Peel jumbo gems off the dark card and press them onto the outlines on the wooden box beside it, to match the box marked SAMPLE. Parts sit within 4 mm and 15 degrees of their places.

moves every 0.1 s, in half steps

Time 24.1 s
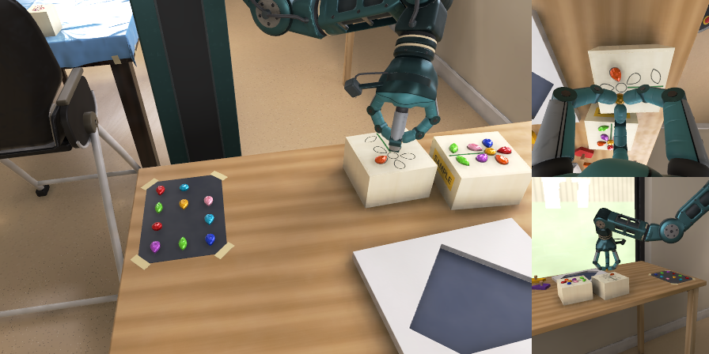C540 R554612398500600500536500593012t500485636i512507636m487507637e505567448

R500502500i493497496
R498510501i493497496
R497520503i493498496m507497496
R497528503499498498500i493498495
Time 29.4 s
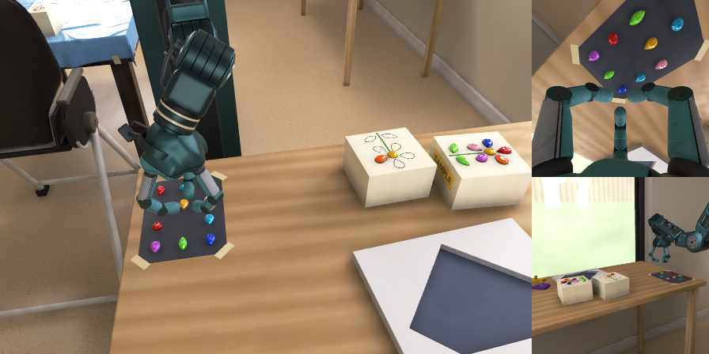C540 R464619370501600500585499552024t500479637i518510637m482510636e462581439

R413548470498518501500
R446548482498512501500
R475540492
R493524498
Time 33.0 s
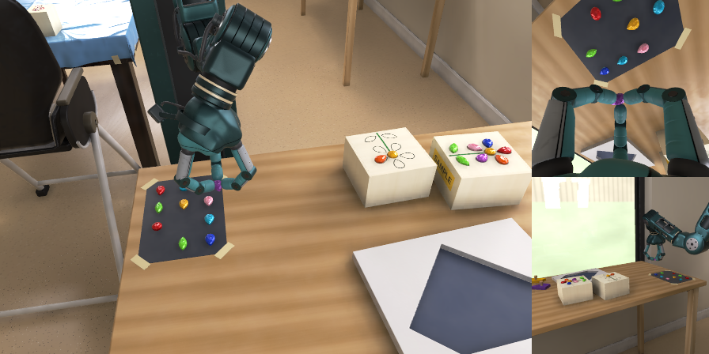C540 R480613377499600499577502563013t500485636i512507636m487507636e469582444

R617484544500476500500
R617488544500476500500
R617492544500476500500
R615494545500476500500
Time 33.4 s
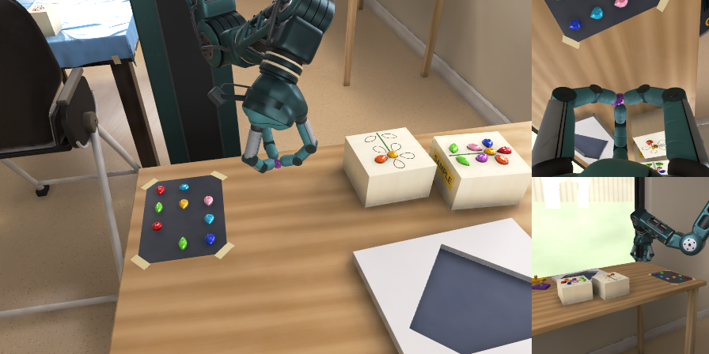C540 R504611386498600498565503576013t500485636i512507636m487507636e479581447

R618496545500476500500
R618498545499476498500
R617498544499476498500
R611500543499476498500
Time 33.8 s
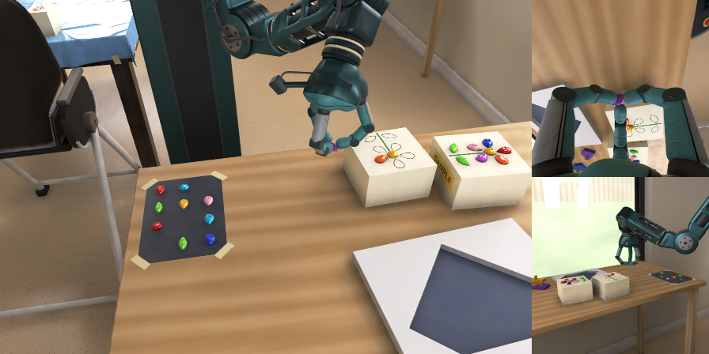C540 R528610395498600497552504586013t500485636i512507636m487507636e490578450

R603502540499478498500
R588506534499482498500t500505497i493498496m506497496
R564506525500488500500i493498496m506497496
R541508515500492500500i493498496
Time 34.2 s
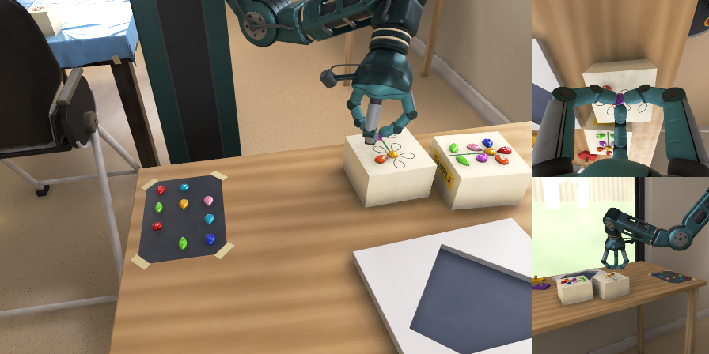C540 R545611402499600496541504591013t500485636i512507636m487507636e499573453

R519504508i493498496
R505502503i493498496
Ri493498496
Ri493498496
R500502500i493498496
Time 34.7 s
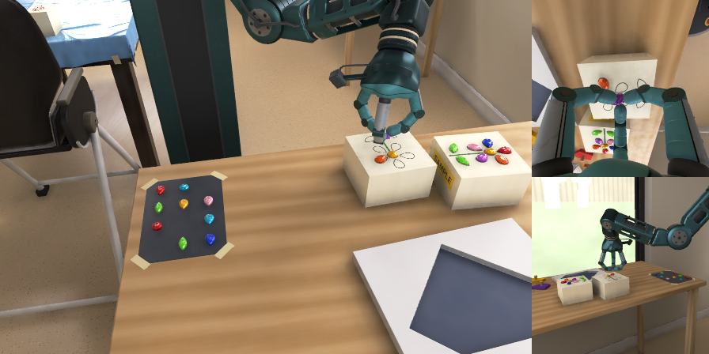C540 R549612403499600496538504592013t500485636i512507636m487507636e500572453

R498510501i493498496
R497520503500498497500i493498496
R497528503i493498496
R497530503i493498496
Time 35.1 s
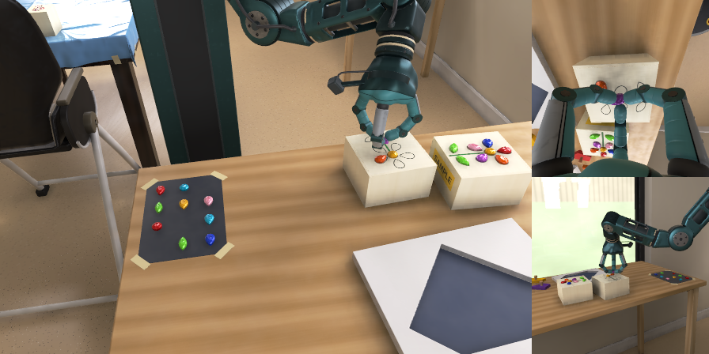C540 R548615404500600496538504593013t500485636i512507636m487507636e499574454

R498524501i493498496
R500518500i493498496
R502512499i493498496m507497495
R500508500t500503498i495499497m505498497
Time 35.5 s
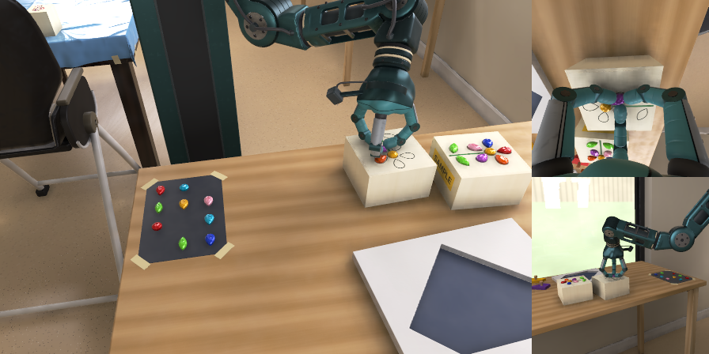C540 R548620404500600496538504593013t500485636i512507636m487507636e498574454

R500504500t500501499i498500499m502499499
Rt500499500i501500500m499500500
Rt500498500i501501500m499501500
Rt500497500i502501500m498501500
Rm498501500
Ri502501501
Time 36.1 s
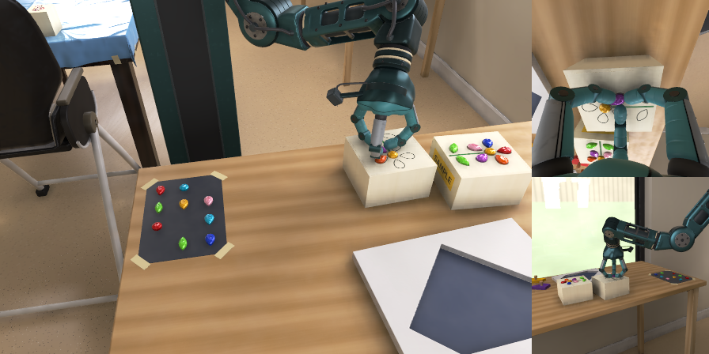C540 R548620404500600496538504593015t500483635i513508636m486508636e498574454

R500500500i502501501
R500498500
R500492500t500499501i502501501
R499488498t500502501i499499501m502499500
R500488497504500499500t500505500i496498500m504498500
